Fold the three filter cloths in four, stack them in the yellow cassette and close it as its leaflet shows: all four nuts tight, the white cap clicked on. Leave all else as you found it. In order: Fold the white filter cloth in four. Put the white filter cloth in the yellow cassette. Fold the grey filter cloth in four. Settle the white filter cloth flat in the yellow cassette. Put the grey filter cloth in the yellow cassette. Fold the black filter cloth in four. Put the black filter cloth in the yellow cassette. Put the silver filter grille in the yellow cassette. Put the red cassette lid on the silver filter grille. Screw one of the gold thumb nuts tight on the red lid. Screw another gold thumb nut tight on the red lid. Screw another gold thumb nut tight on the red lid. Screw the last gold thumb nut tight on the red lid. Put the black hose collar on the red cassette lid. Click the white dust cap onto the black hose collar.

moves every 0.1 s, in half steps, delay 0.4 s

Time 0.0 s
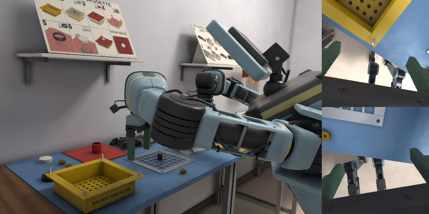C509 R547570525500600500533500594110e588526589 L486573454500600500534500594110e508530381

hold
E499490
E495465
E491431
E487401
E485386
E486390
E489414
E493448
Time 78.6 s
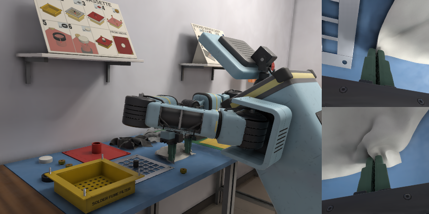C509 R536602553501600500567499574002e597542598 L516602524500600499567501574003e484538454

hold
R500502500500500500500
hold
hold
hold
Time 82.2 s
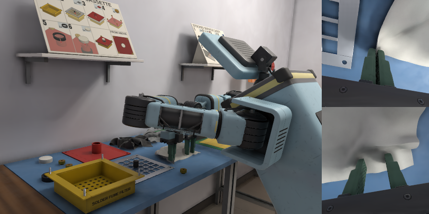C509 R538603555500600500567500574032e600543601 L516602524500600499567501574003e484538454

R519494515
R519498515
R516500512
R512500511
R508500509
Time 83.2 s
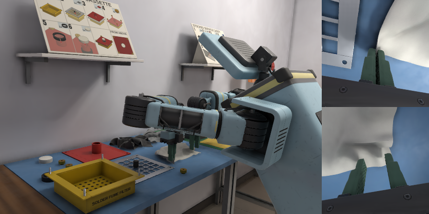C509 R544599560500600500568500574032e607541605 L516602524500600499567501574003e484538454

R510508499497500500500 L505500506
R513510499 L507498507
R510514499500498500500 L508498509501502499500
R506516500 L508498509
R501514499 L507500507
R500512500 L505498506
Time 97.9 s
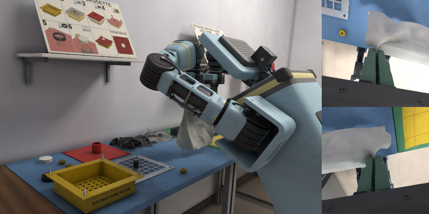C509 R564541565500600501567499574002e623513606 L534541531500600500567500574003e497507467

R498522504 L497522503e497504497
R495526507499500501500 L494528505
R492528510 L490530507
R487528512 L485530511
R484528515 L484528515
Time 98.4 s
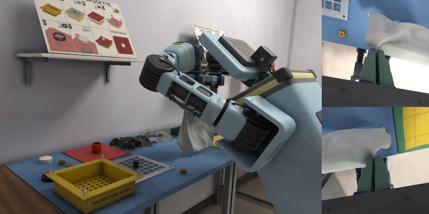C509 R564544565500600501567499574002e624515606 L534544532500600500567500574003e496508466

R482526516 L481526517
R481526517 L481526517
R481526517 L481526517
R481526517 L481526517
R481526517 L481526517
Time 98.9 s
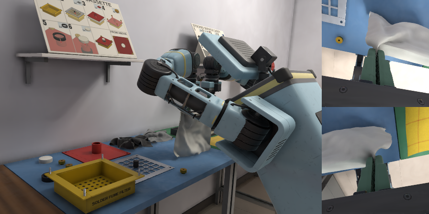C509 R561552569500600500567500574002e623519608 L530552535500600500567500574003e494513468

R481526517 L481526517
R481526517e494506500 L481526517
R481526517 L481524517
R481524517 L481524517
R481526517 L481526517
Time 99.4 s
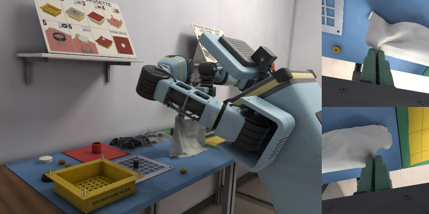C509 R555559573500600500567500574002e621524609 L525559540500600500567500574003e493517470

R481524517 L478526517
R481524517 L478524517
R481524517 L481524517e501506507
R479526519 L481524517
R481526517 L481524517
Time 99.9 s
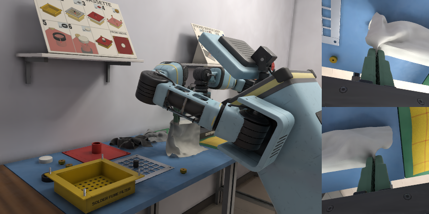C509 R550566578500600500567500574002e619527609 L519565544500600500567500574003e492521472

R481524517 L479526519
R481524517 L479524519
R481524517 L481524517
R479524519 L481524517
R481524517 L481524517
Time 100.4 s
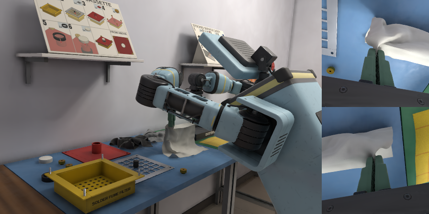C509 R545572583500600500567500574002e616530609 L514572549501600500567500574003e493524475

R484522515 L482522516500500503500
R486518515 L487518512
R491512511 L490512509
R493508507 L493508507
R496504501 L496504504
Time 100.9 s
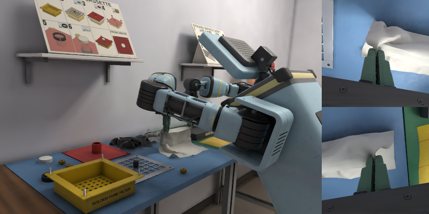C509 R540579587500600500567500574002e613534608 L509578554500600500567500574003e493528478

hold
R500500500
hold
hold
hold
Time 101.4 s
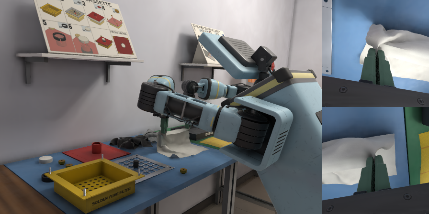C509 R538581589500600500567500574002e612535608 L507580556499600500567501574003e493529479

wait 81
R503502497 L503502497
R506504495 L506504495
R509506489 L509506492
R512506486 L512508489
R515508484 L515510484500500497500
R518510481 L518510481
R519512480 L518512481
R519512480 L518514484e495500488
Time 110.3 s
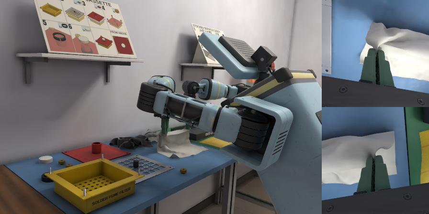C509 R539581587500600500567500574002e613536608 L509581554499600500567501574003e493530478

R521514481 L518516484e496496490
R519514483500500497500 L516514485e496502493
R516516482 L515516484
R515520481e510504505 L515520484
R516520482e510504505 L513520485
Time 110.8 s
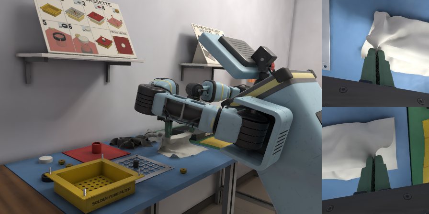C509 R544585582500600500567500574002e616537610 L513585550500600500567500574003e491530475

R518518484e510506505 L515518487
R518520484e510506505 L514520485
R515520484 L514520485
R514520485 L514522485
R513520485 L513522488
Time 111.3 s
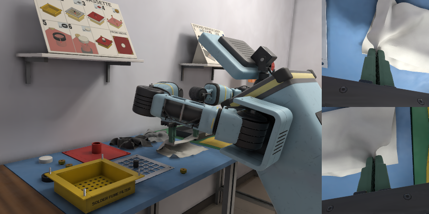C509 R549589578501600500567499574002e618539611 L517589546500600500567500574003e490533472

R513524488 L512524489
R510524491 L510526493
R510526493 L510528496
R510524496 L510526499
R508522500 L508522503
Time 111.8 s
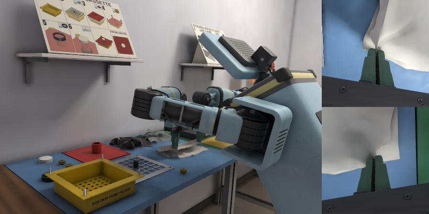C509 R553595573501600500567499574002e620541612 L521595542500600500567500574003e489535471

R506520500 L507518507
R504514502 L505514506
R501510501501500501500 L504510504
L503506503
R501502499
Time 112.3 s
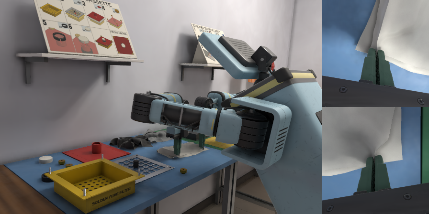C509 R555601572501600500567499574002e621545612 L523602541500600500567500574003e489539472

hold
hold
hold
hold
R500502500 L500502500
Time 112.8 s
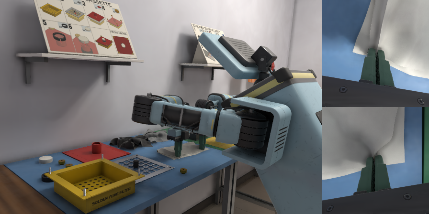C509 R556603573500600501567499574002e621545612 L524604542500600500567500574003e489540473

hold
R500504500 L500504500
L500504500
R500504500 L500504500
hold
L500502500
hold
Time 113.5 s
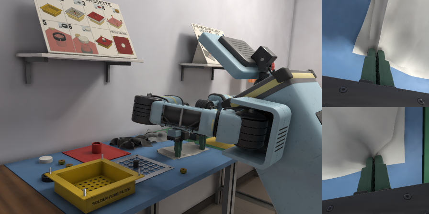C509 R556604573500600501567499574002e621546612 L524604542501600500567500574003e489540473

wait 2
R501500501500500500510 L499500499500502500510
R504500504500500500506 L497500497500502500505
R505502506 L496502496500500500500
R505504506 L496502496
R505504506500500500510 L496502496500500500512
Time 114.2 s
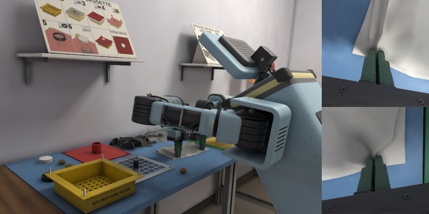C509 R556604573500600501567499574009e621546612 L524605542500600500567500574011e489540473

R505502506 L495502494
R505502506500500500511 L495502494500500500518
R505502506 L496502496
R504502507500500500506 L494502497500500500524
R504502507 L493502495
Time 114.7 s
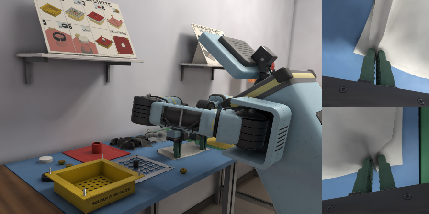C509 R557604574500600500567500574017e623546613 L523605541500600500568500574005e488540472

R505502506500500500505 L495502494500500500511
R505502506 L496502496
R504502504 L497502497
R503500503
hold
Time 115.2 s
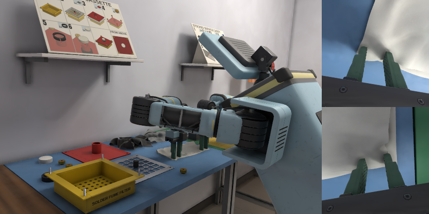C509 R559604575500600500567500574034e625546614 L522605540501600500568499574034e488540470

hold
hold
R499492501 L499492499
R499482501 L497482500
R497470500499500499500 L499472501500498500500
R499462501 L500466503499498501503
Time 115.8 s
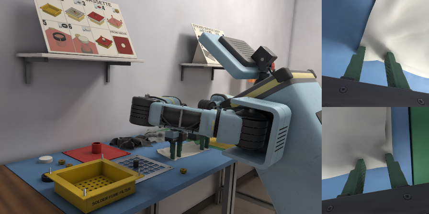C509 R559604576500600500567500574034e626546614 L521605539501600500568499574034e487540470

R499458514 L495462507
R500460530 L491466511
R499464544 L488474516500500500503
R499472552 L486484521500500500506
R498474558 L483488523
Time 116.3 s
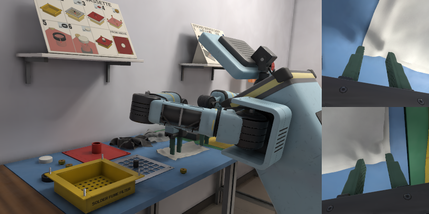C509 R559596577501600500567500574034e626542614 L521597540500600500567500574037e488537470

R500476559 L482488522500500500504
R500476559 L482488522
R500476557 L483488523
R499478550 L486490521
R499482541 L489492515500500500503e505490509
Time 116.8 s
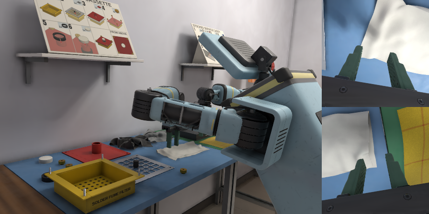C509 R559588591501600500567500574034e631539615 L517592545500600500567500574047e489535473

R500486533 L491494511
R499490523 L492494510
R499496511
hold
hold
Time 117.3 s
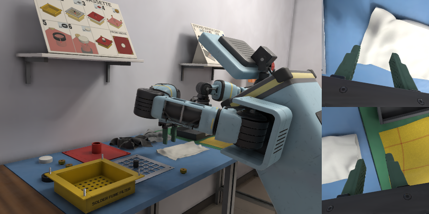C509 R559582603500600499567500574034e634538616 L513590550500600499567500574050e491534476

hold
R500500500
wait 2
L501506501500502500500
L503512503500504500500
L505520506500506500500
L507526507501508501500
L510534508501510501500
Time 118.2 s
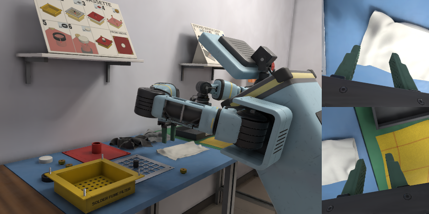C509 R559582605500600500567500574034e634538616 L513590551500600499567500574050e491534476

L508540506500510500500
L504538504
L503532503
L501522501
L500516500
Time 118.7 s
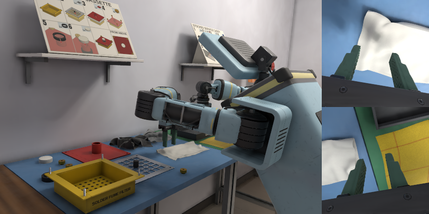C509 R559582605500600500567500574034e634538616 L515596552500600500572500569050e492538478

hold
hold
L500500500
hold
hold
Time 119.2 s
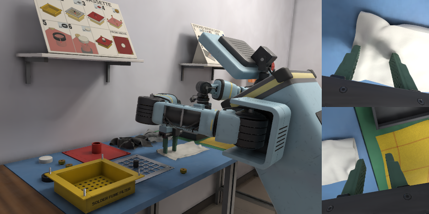C509 R559582605500600500567500574034e634538616 L515603553500600500573500568050e492541479

L500504500
L500506500
L500508500
L500508500
L500510500
L500510500
hold
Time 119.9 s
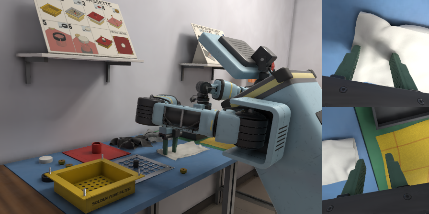C509 R559582605500600500567500574034e634538616 L515604553500600500573500568050e491542479

hold
hold
L500510500501500499496
L500508500
hold
hold
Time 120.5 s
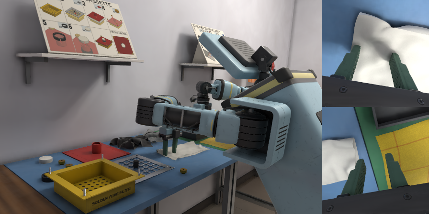C509 R559582605500600500567500574034e634538616 L515605553499600500573501568050e492542479

L500508500499500499496
hold
L501508499501500499497
hold
L500510500500502500497
hold
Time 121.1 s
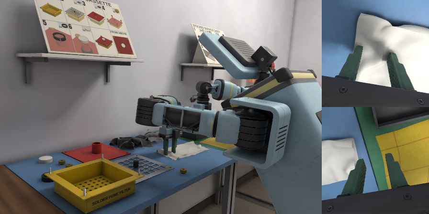C509 R559582605500600500567500574034e634538616 L515605553499600500573501568042e492542479

L500508500
hold
L500508500500500497497
hold
L500508500501500499497
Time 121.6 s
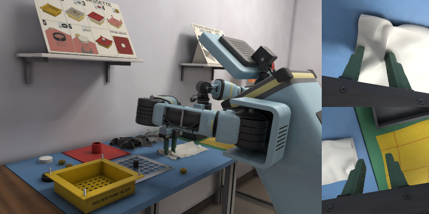C509 R559582605500600500567500574034e634538616 L515605553499600500573501568037e492542479

hold
L501510499500500500497
hold
L501508499
hold
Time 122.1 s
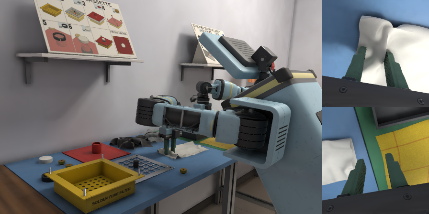C509 R559582605500600500567500574034e634538616 L515605553500600500573500568031e491543479

L500508500500500497497
L500508500500500497497
L500508500500500500497
L500510500500500500500
L503508500500500500497
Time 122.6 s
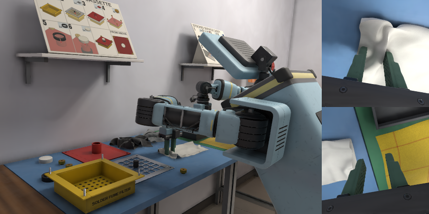C509 R559582605500600500567500574034e634538616 L515605553500600500573500568026e491543479

hold
hold
L500508500
L500510500500500497497
hold
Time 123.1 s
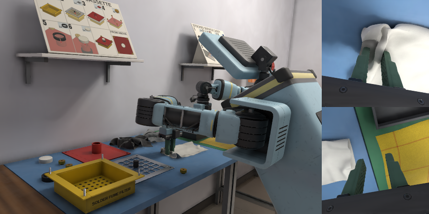C509 R559582605500600500567500574034e634538616 L515605553499600500573501568020e492542479

L500508500500500500497
L500508500500500500500
L500508500500500500497
hold
L501510499
hold
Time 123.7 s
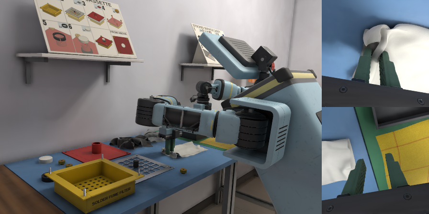C509 R559582605500600500567500574034e634538616 L515605553499600500573500568015e491543479

L500508500499500499496
hold
hold
L499510499
L499510499500500500496
L499510499500500500504
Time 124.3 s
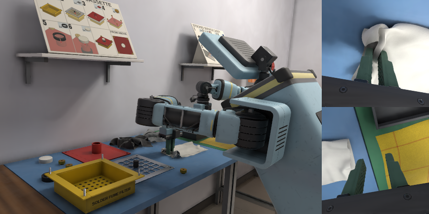C509 R559582605500600500567500574034e634538616 L515605553500600500573500568011e492543479

L499508499500500500504
hold
L499510499500500500490
hold
hold
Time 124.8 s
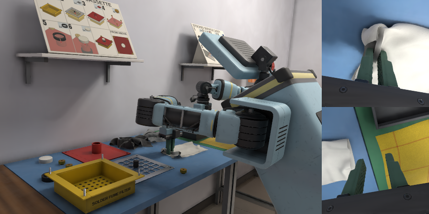C509 R559582605500600500567500574034e634538616 L515605553500600500573500568010e491543479

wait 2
L500500500
L500496500
L501488501
L506476503
L507466505
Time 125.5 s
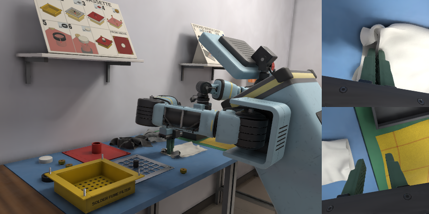C509 R559582605500600500567500574034e634538616 L515605553500600500573500568003e491543479

L505462506499500499500
L505460506
L507460507
L508460506500498500500
L505462506
